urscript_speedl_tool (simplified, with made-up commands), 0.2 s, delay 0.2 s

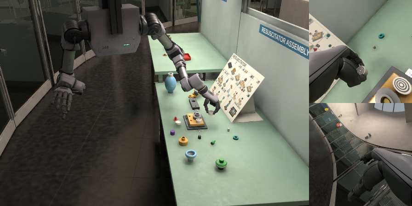R -405 574 1054, -4 65 -76, 38 -69 -62, 96, tips 15 -12 123, 26 105 124, 5 106 125, -16 106 122, -40 102 103. L 337 839 1517, 0 100 -1, -97 0 24, 23, tips 14 -27 124, 22 -64 125, 5 -66 124, -12 -43 55, -28 -40 51. Base. Camera 916, -1 45 89, 100 2 0

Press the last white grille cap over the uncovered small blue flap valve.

right: speedl(in_tool([0.000, 0.000, 0.000, 0.00, 0.00, 0.00]), a=5)
right: rq_move(0)
right: set_thumb([0.000, 0.000, 0.000])
right: set_index([0.000, 0.000, 0.000])
right: set_middle([0.000, 0.000, 0.000])
right: set_ring([0.000, 0.000, 0.000])
right: set_little([0.000, 0.000, 0.000])
left: speedl(in_tool([0.000, 0.000, 0.000, 0.00, 0.00, 0.00]), a=5)
left: rq_move(232)
left: set_thumb([0.000, 0.000, 0.000])
left: set_index([0.000, 0.000, 0.000])
left: set_middle([0.000, 0.000, 0.000])
left: set_ring([0.000, 0.000, 0.000])
left: set_little([0.000, 0.000, 0.000])
set_base([0.000, 0.003, 0.00])
